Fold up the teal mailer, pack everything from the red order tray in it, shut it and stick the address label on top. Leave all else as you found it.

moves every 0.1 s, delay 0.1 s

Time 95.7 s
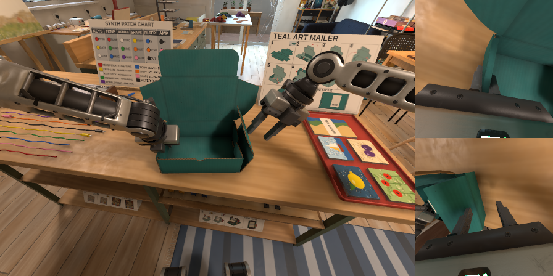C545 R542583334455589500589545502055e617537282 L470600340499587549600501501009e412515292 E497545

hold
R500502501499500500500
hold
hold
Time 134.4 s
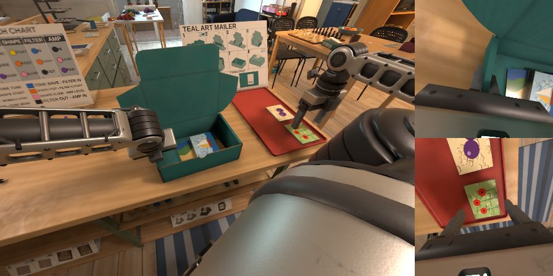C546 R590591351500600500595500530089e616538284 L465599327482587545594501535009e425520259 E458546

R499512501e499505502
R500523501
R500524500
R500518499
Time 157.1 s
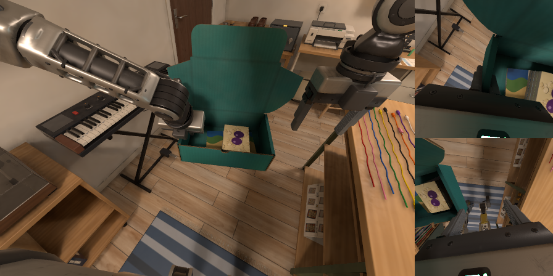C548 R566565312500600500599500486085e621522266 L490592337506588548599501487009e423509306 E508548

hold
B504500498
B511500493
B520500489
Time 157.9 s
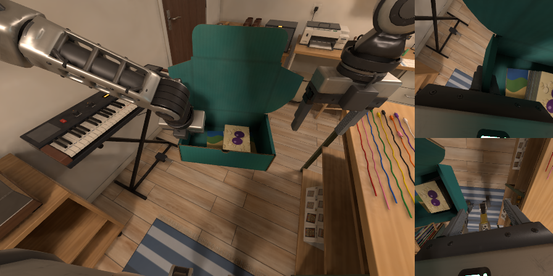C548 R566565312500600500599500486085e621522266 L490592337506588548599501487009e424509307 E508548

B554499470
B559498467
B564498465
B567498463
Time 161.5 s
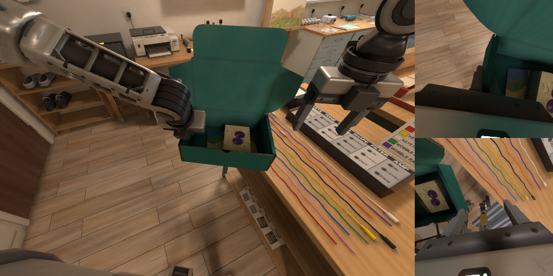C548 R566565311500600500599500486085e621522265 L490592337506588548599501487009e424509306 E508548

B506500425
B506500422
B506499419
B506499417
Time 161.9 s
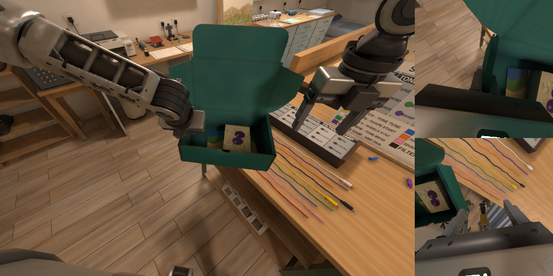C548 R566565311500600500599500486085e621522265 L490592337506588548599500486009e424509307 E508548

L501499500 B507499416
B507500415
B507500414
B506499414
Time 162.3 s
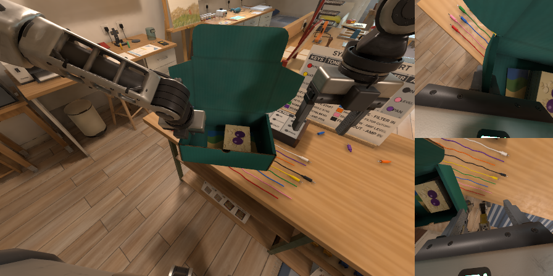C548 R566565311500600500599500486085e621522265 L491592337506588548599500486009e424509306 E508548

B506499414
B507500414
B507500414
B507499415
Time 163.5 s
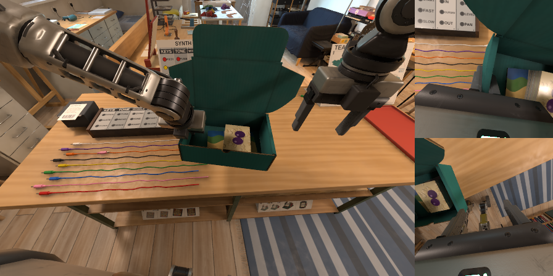C548 R566565311500600500599500486085e621522265 L490592337506588548599500486009e423509307 E508548

B505500441
L500500500 B504500445
B504500449
L499499499 B503499454
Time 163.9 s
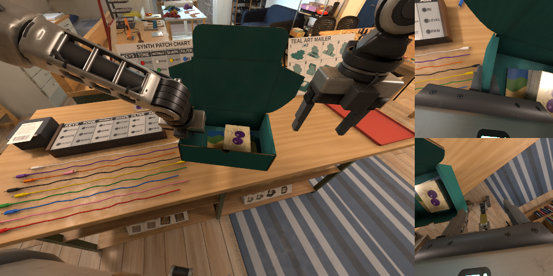C548 R566565311500600500599500486085e621522266 L490592337506588548599500486009e424510307 E508548

B503499460
B503500465
R499500500 B503500470
B502500475
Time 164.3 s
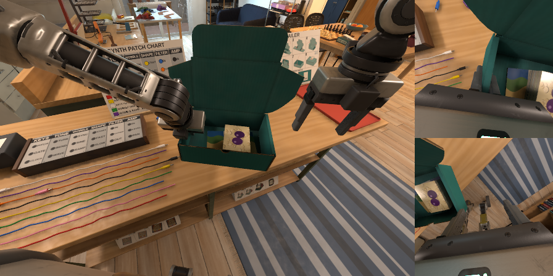C548 R566565311500600500599500486085e621522266 L490592337506588548599500486009e423510306 E508548

B501500481
L500499499500499499500 B501500487
R499500500 B500500493
hold
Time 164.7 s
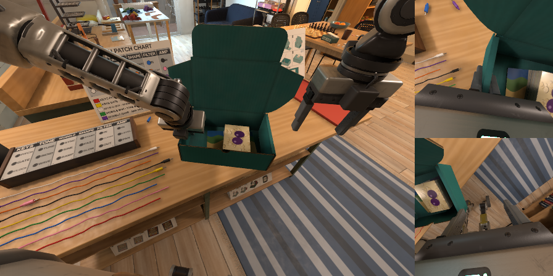C548 R566565311500600500599500486085e621522266 L490592337506587548599501487009e424509307 E508548

L500499500
R500499500
hold
hold
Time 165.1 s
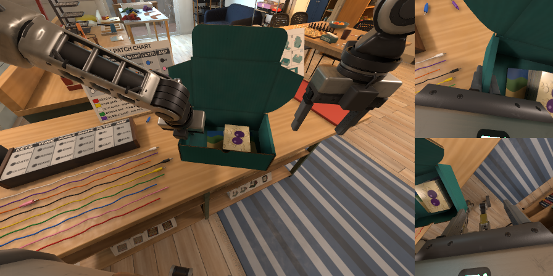C548 R566565312500600500599500486085e621522266 L490592337506587548599501487009e423509306 E508548

hold
R498501507500493500460 L498513510
R497502515501485500460 L497527520500499499500
R496503520501482501470 L496534524499499499500
R496502519501482501500 L497532524499499499500e502530507
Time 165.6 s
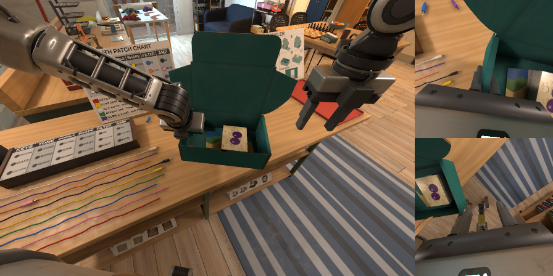C548 R565565316500600500600500500045e619522269 L489600342505588548599501488009e425516309 E508548

R496502518501482500500 L496531523e500530505
R496502518501482500500 L496531521500499498500
R496503518500482501500 L497530517
R496502518501482501500 L499529511
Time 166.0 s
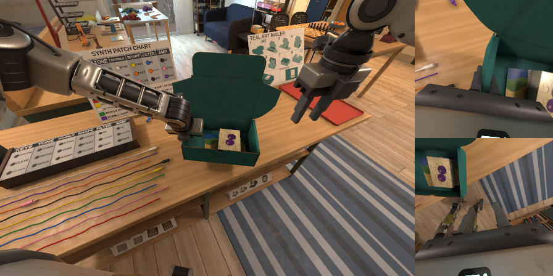C548 R564566324499600501596501526040e615523274 L488613352504588547599501490009e427527311 E508548

R496502518501482500500e495500505 L500528505500500499500e502527501
R496502518501482500500 L500525501e501526500
R495502518501483500500 L500519500
R496502518501483501500 L501513499
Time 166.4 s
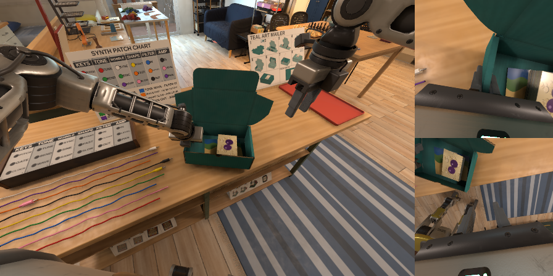C548 R562567332497600501586502551040e610523278 L487625354504588547599501490009e428537311 E508548

R496502518501482501500 L500507499
R496502518501482500500
R496502518501482500500
R496502518501482501500
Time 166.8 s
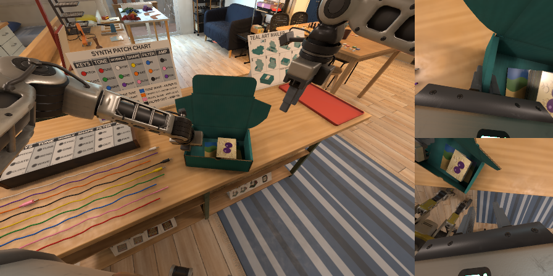C548 R560568340496600501569502572040e605524283 L487628354505588548599500490009e428538311 E508548

R496502518501482501500
R496502518502483501500
R496502518502483500500
R496503518501482500500
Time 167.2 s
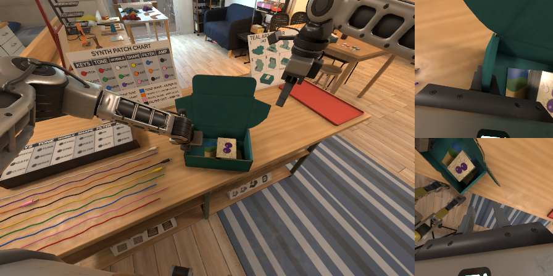C548 R558569347494600502548501588040e599525287 L487628354505588548599500490009e428538311 E508548

R496503518501482500500
R496502518501482501500
R496501518501482501500
R496502517501484500500
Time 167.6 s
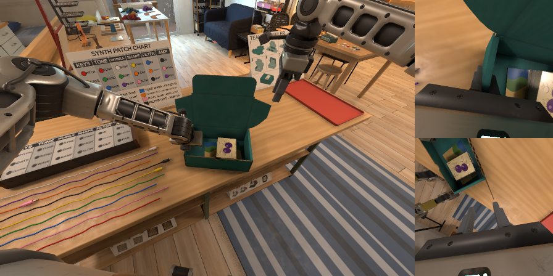C548 R557570355493600501523501597040e591526292 L487628354505588548599500490009e428538311 E508548

R497501511501490500500
hold
R501500500
hold
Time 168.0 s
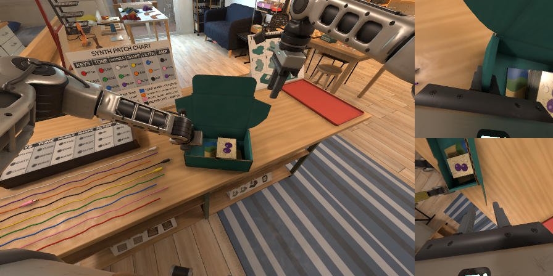C548 R556570359493600500510500599040e588526293 L487628354505588548599500490009e428538311 E508548

hold
hold
L500498499500500501531
L500497498
L500495497
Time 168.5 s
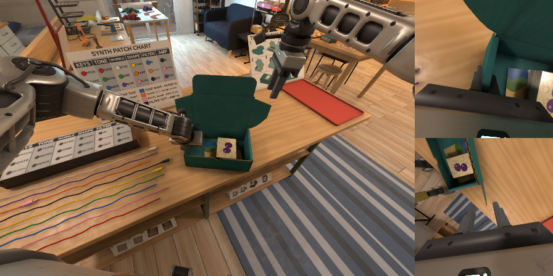C548 R556570359493600501511500599040e588526293 L487627354504588548599501490027e428538312 E508548

L499492496
L499485492
L499478488499500500500
Re500500500 L499468485496500500500e490476497
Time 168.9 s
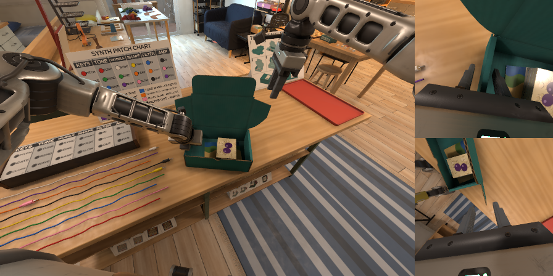C548 R556570359493600501511500599040e588526293 L487622351504588548599501490040e425534311 E508548

L498459484493503500500
L495457488493512503500
L491459494493521505500
L489463499494526506500
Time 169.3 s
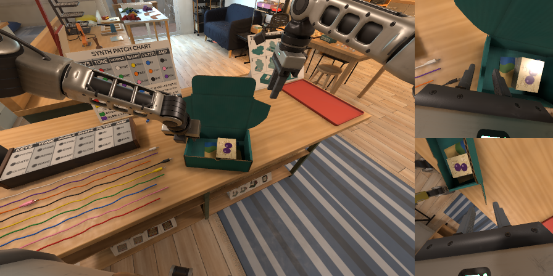C548 R556571359493600501511500599040e588526293 L485606346507592539598502478040e418522307 E508548

L488466502494529506500
L488467503495530506500e485482487
L488467505495530506500e488485489
L490470507495531506500e493490493
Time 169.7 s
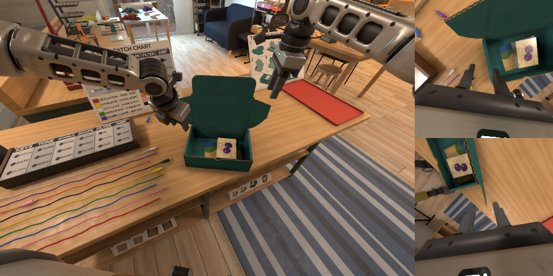C548 R556570359493600501511500599040e588526293 L480590346513595528579507439040e411514302 E508548

L492473511495531506500
L495476516495530506500
L498479521495530506500
L501482525495531506500
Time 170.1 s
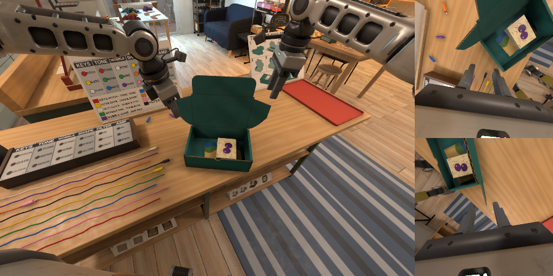C548 R556571359493600501511500599040e588526293 L477579352514598514544506411040e413513303 E508548

L502484529496531506500
L503485530496531506500
L503486529496528506500e540500514
L502491518498518503500
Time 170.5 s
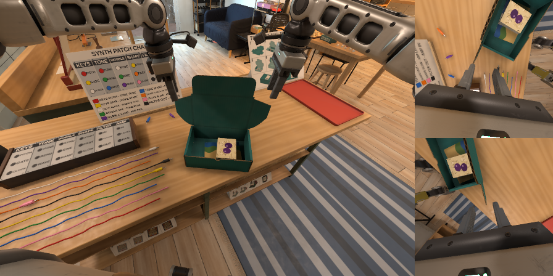C548 R556571359493600501511500599040e588526293 L478572364509600501500501400040e428514309 E508548

L500497507
hold
hold
hold
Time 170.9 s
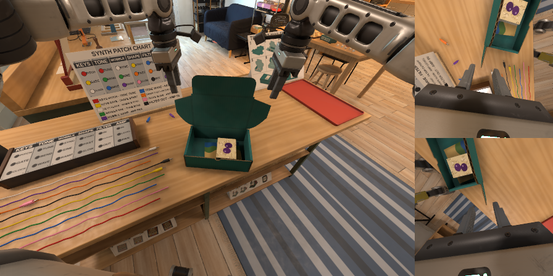C548 R556571359493600501511500599040e589526293 L478571367508600499489500401040e431514310 E508548

hold
R500512501 L499512500
R500524501e501508501 L499524500
R500530501 L500530501
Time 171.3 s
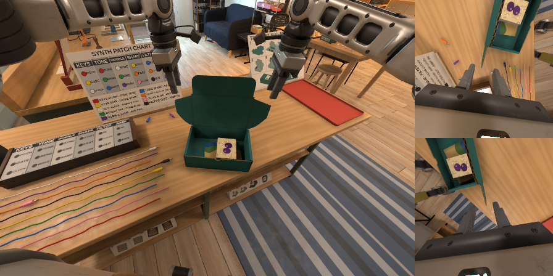C548 R556574359493600501511500599040e589528293 L478574367507600499490500401040e430516311 E508548

R500528501 L500529501
R500529501500499500500 L500528500
R499527501 L499527500
R499517500 L500517501
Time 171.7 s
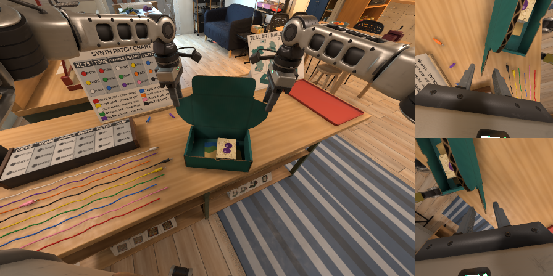C548 R556587360493600500510500600040e588534293 L478586367508600499490500401040e430522312 E508548

R500506500
hold
hold
R500500500500500500460 L500500500500500501460
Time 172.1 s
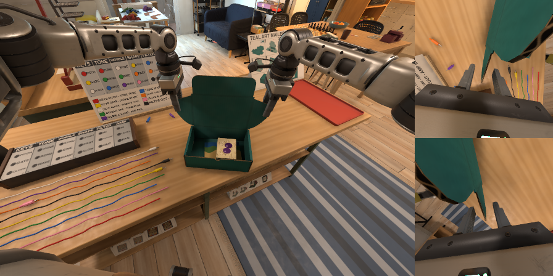C548 R556589360493600501510500600040e589535293 L478589367508600500490500401040e430523312 E508548

hold
hold
hold
R500499500500502500500 L499500499500498500500
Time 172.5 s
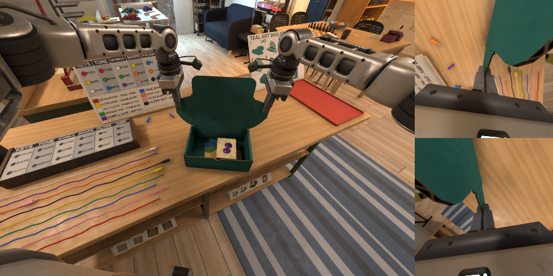C548 R556589360493600501510500600002e589535293 L478589367507600499490500401002e430523312 E508548

R499499497500508500500 L500500497500492500500e497495498
R499499494500515500500 L500500494500485500500
R498500492500518500500 L501500492500482500500
R497500492500519500500 L501500492500481500500
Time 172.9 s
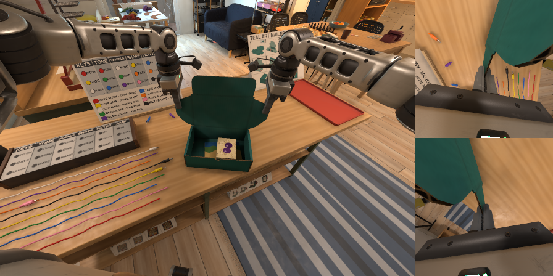C548 R555589358493600502524500597002e591535292 L478589366507600501505500400002e428521311 E508548

R496499492500519500500 L501500492500481500500
R496499493500519500500e507497496 L502500492500481500500
R496500493500519500500e505496497 L503500492499481500500e498494498
R495500493500519500500 L503500493499481500500e499493498
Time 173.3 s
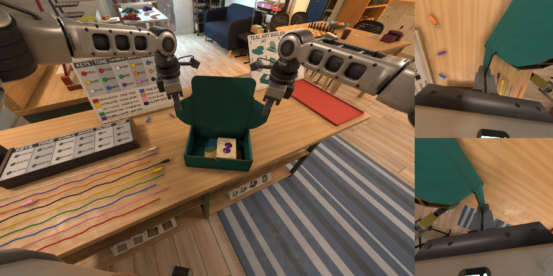C548 R554589355494600504551499586002e595534290 L479589362506600503532501405002e426519310 E508548

R494500494500519500500 L504500493500481500500e500493499
R494500494500519500500 L504500493500480500500
R494500494499519500500 L505500493499481500500
R494500495499519500500 L505500493499481500500
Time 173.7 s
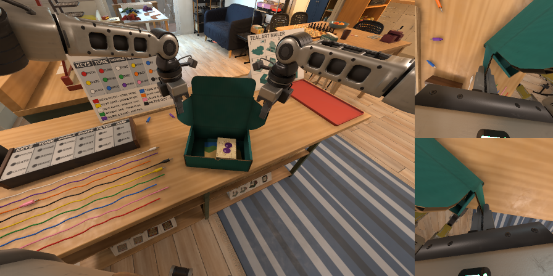C548 R552590352495600506570499571002e596534290 L480590360506600504555501417002e426517309 E508548

R493500495500519500500 L506500494500481500500
R493500495500519500500 L506500494500481500500
R493500496501519500500 L507500494501481499500e503493499
R492500496501519500500 L507501494501481499500
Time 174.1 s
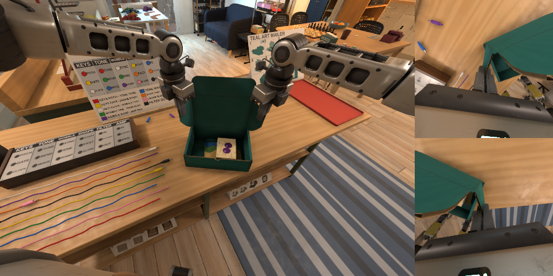C548 R549590350497600507589500545002e596535290 L483589357504600506579500438002e427515309 E508548

R492500496502519500500 L507501494502481499500
R492501496502519501500e500498500 L507501495502482499500
R492501496503519501500e500498500 L507501495503482499500
R492501495504518501500e502499499 L507502494504481498500
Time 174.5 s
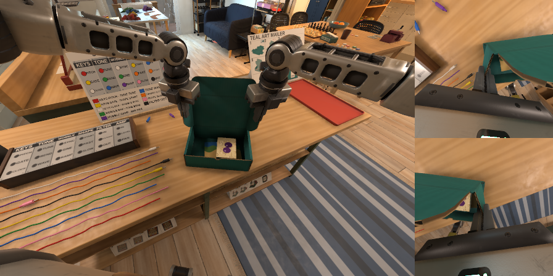C548 R546590348499599511598499518002e596535290 L486590354503599510593501462002e428512309 E508548

R491502495505518501500e502500499 L507503494505482498500e498500498
R492502496505518502500 L507503494505482498500e504494499
R492504495507517502500 L507504494506483497500e505488498
R493506494509515501500 L506506493509485497500e503491498
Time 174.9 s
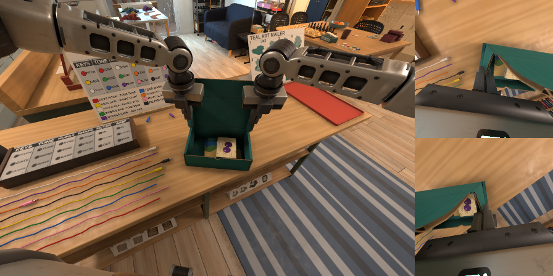C548 R542591346502598518600500491002e597535289 L489591352502598518599500489002e430509308 E508548

R495508491513510500500 L503509490513489497500e497497498
R497511490516505500500 L500511489516494498500e492505499
R498512488518502499500 L499513488517498498500e488514501
R499513488517500498500 L498513489517500499500e492519503
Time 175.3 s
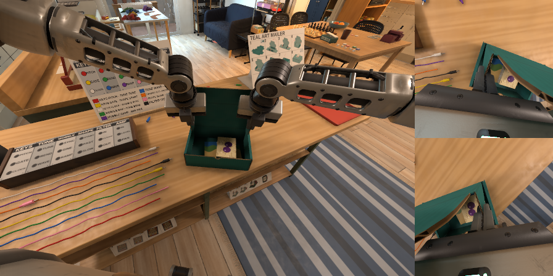C548 R540594343505592539598504479002e601537286 L490594347503592539600496501002e427511308 E508548

R500514490518498497500 L497515490518502500500e495521504
R501515491518497496500 L497515491518504501500e494526504
R502514491517496495500 L497515492517504501500e496531504
R502513492516496495500 L497514493516504501500e497533503
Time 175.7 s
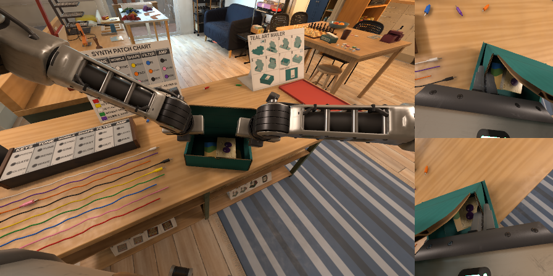C548 R540600338507578563599504484002e604543283 L489600343506578563600496496002e424522310 E508548

R501508495510498497500 L498509495510502501500e496525501
R500503498 Le497511500
R500500500500500500500
hold
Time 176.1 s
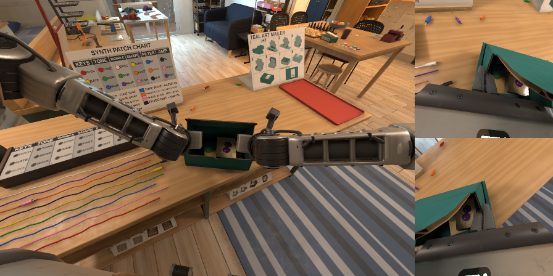C548 R541603336508569572599502487002e605545283 L488603341507569572600498493002e423528310 E508548

L500501501500500500500
hold
L500500500500500500540
L500500500500501501540
L500500501502508504540e494501498
